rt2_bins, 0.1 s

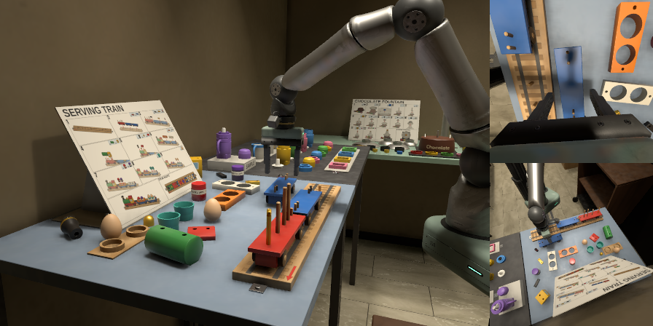R 466 -251 82, 0 0 -100, 89 -45 0, 71. Camera 742 759 318, -16 -97 -20, -99 16 1

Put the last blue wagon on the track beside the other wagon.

0 128 128 121 128 128 128 90
